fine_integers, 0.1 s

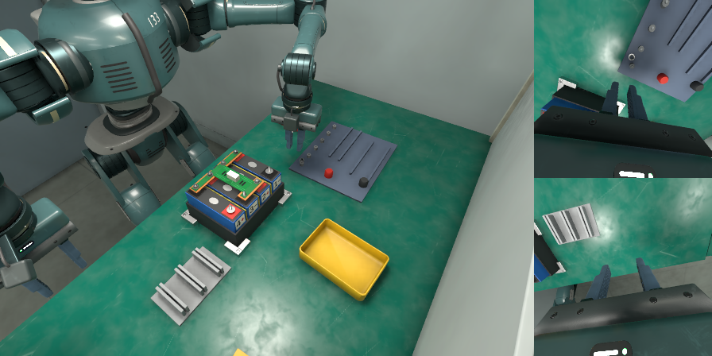R 400 -372 991, 0 0 -100, 8 -100 0, 46. L 436 177 898, -1 0 -100, 95 30 -1, 17. Base. Camera 791 -312 1425, -47 49 -73, 76 65 -4
40013,-37171,99146,31357,1303,12,4587,43560,17713,89823,-18538,-25288,165,1704,0,0,0

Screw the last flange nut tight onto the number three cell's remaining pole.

40011,-37171,99150,31354,1303,12,4587,43433,19223,88522,-14801,-27665,180,1704,-4,2,0
